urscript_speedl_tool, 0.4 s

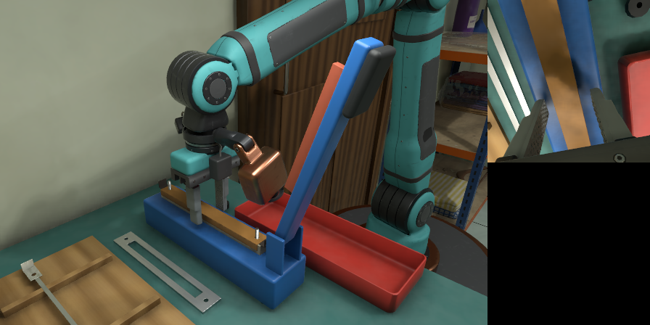R -62 359 557, 0 100 0, 69 0 73, 48. Camera 442, 0 43 90, 100 0 0

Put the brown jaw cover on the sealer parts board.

speedl(in_tool([0.001, 0.001, -0.001, -0.01, 0.00, 0.00]), a=5)
rq_move(199)
